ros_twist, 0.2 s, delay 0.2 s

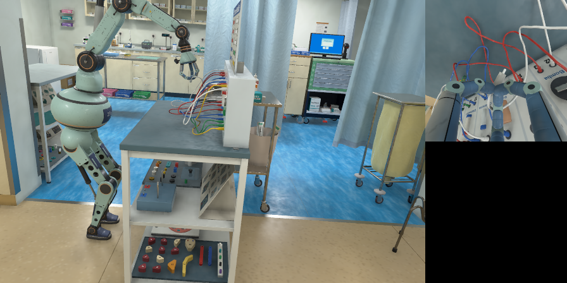R 557 -82 1068, 25 -12 -96, 90 39 19, 0, tips 0 -11 132, 4 1 130, -6 7 134. Base. Camera 667 -1878 1336, 2 94 -33, 100 1 7

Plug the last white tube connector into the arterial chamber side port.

twist: {linear: {x: 0.054, y: 0.001, z: 0.030}, angular: {x: 0.41, y: -0.30, z: -0.84}}
gripper: {position: 0.000}
thumb: {thumb_x: 0.000, thumb_y: 0.000, thumb_z: 0.000}
index: {index_x: 0.000, index_y: 0.000, index_z: 0.000}
middle: {middle_x: 0.000, middle_y: 0.000, middle_z: 0.000}
cmd_vel: {linear: {x: 0.000, y: 0.000}, angular: {z: 0.00}}
